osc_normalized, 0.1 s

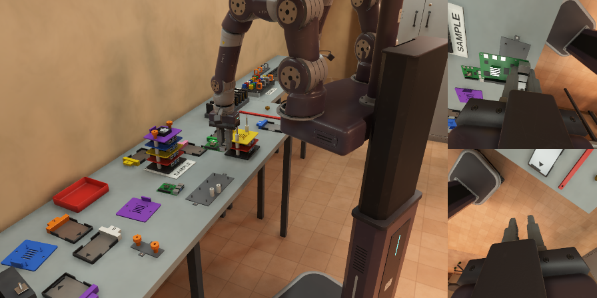R 391 -293 1067, 0 0 -100, 87 -50 0, 21. L 353 216 1000, -1 1 -100, -91 -42 0, 18. Base. Camera -529 978 1604, 67 -57 -47, -66 -75 -4

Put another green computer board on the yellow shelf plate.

[0.001, -0.002, -0.001, 0.000, 0.000, 0.000, 0.56, 0.060, -0.141, 0.034, -0.001, -0.007, -0.015, 0.99, 0.000, 0.000, 0.000]
